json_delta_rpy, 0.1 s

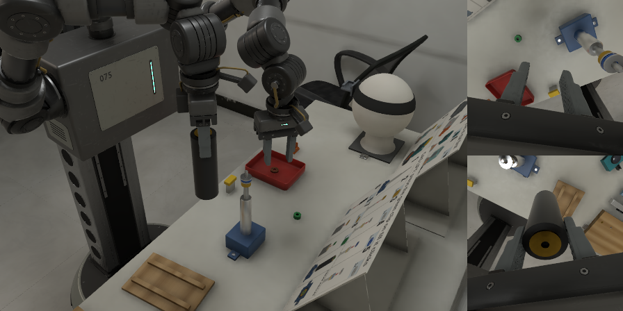R 512 -105 367, 0 0 -100, 74 -67 0, 49. L 555 88 239, -1 0 -100, -57 -82 0, 42. Base. Camera 1014 -582 856, -53 60 -60, 75 66 -1

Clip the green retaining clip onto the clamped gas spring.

{"right": {"position": {"x": 3.2, "y": 20.4, "z": 3.5}, "rotation": {"roll": -0.1, "pitch": 0.1, "yaw": -2.3}, "grip": 0.36}, "left": {"position": {"x": 3.8, "y": 13.7, "z": -17.0}}}
